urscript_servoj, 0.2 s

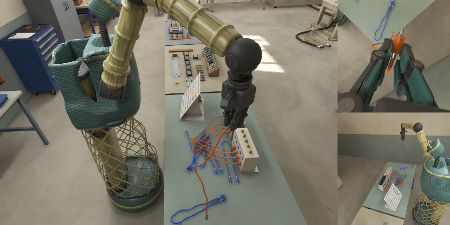R joints 158 7 -57 87 20 -74 -88, 543 -716 669, 7 3 -100, 45 -89 0, 14. Torso joints 830. Base. Camera 307 -1196 1141, 4 76 -65, 99 -10 -5
servoj([2.7505, 0.1291, -0.9922, 1.5248, 0.3436, -1.2995, -1.5400])
rq_move(222)
set_torso([0.830])
set_base([0.000, 0.000, 0.0000])

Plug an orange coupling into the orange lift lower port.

rq_move(255)
set_base([0.000, 0.000, -0.0001])
